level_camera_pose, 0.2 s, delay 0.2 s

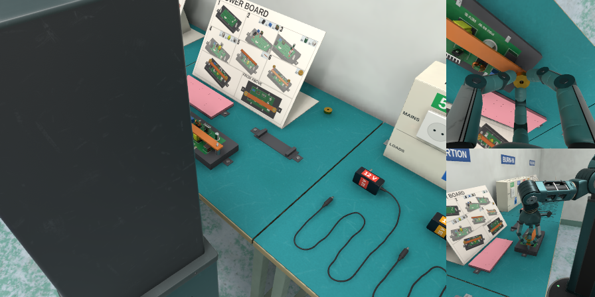R -158 685 848, 1 100 -1, -77 1 63, 18, tips 0 -16 151, 16 9 151, -15 9 151. Base. Camera 754, -1 71 71, 100 2 0
R460671462501600499423501563018t500500500i500500500m500500500 B500500500

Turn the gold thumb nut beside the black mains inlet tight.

R460671462501600499424501565020t500499500i501500500m499501500
